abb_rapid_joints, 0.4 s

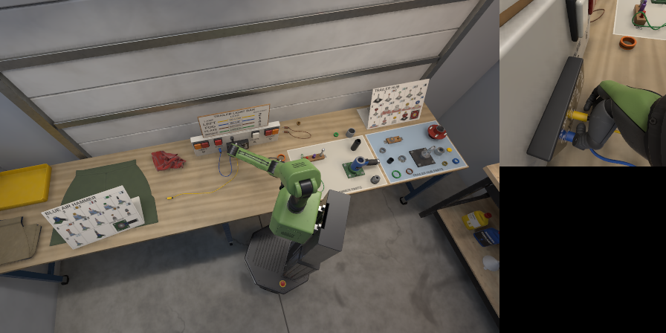R joints 16 26 75 -92 158, 495 -461 35, 56 -21 -80, -79 -43 -44, 16, tips 17 25 107, 17 69 108, 6 43 73, -10 41 65. Torso joints 765. Base. Camera 115 382 1600, 15 -44 -89, -95 -32 0
MoveAbsJ [16.2,26.0,75.4,-91.9,158.3], vmax, fine, tool0;
g_MoveTo 16.3;
Set_thumb [16.9,24.8,106.6];
Set_index [17.1,68.8,107.9];
Set_middle [6.0,43.4,72.8];
Set_ring [-10.1,40.6,64.6];
Set_torso [765.2];
Set_base [0.0,0.0,0.0];

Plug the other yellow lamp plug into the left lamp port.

MoveAbsJ [14.8,26.4,79.3,-94.9,158.3], vmax, fine, tool0;
g_MoveTo 16.2;
Set_thumb [16.9,24.7,106.5];
Set_index [17.3,69.6,107.6];
Set_middle [6.0,43.3,74.0];
Set_ring [-10.1,40.6,65.1];
